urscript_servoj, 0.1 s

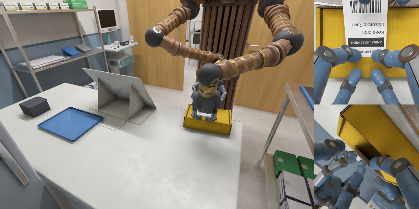R joints 18 78 -127 130 10 -107 33, 565 -14 110, 83 -5 -55, 3 100 -6, 100, tips 0 -60 179, 18 4 182, 0 60 179, -22 1 180. L joints 10 73 -87 57 95 -101 6, 688 -5 94, -47 -2 -88, -66 68 33, 32, tips 0 25 179, 25 0 179, -1 -26 179, -25 -2 179. Torso joints 372. Base. Camera 1375 43 549, -78 -35 -52, -38 92 -4
servoj([0.3104, 1.3586, -2.2199, 2.2693, 0.1759, -1.8672, 0.5686]) # right
rq_move(125) # right
set_thumb([0.000, -0.060, 0.179]) # right
set_index([0.018, 0.004, 0.182]) # right
set_middle([0.000, 0.060, 0.179]) # right
set_ring([-0.022, 0.001, 0.180]) # right
servoj([0.1719, 1.2697, -1.5173, 0.9867, 1.6600, -1.7630, 0.1002]) # left
rq_move(214) # left
set_thumb([0.000, 0.025, 0.179]) # left
set_index([0.025, 0.000, 0.179]) # left
set_middle([-0.001, -0.026, 0.179]) # left
set_ring([-0.025, -0.002, 0.179]) # left
set_torso([0.372])
set_base([0.000, 0.000, 0.0000])

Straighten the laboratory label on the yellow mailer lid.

servoj([0.4183, 1.3986, -2.1198, 2.3572, 0.3797, -1.7697, 0.4828]) # right
set_thumb([0.000, -0.059, 0.179]) # right
set_index([0.018, 0.003, 0.182]) # right
set_ring([-0.023, 0.001, 0.180]) # right
servoj([0.2094, 1.2759, -1.5208, 1.0850, 1.6476, -1.7536, 0.1623]) # left
rq_move(205) # left
set_thumb([0.000, 0.026, 0.179]) # left
set_middle([-0.003, -0.033, 0.182]) # left
set_ring([-0.032, -0.004, 0.182]) # left
set_base([0.000, 0.000, 0.0003])
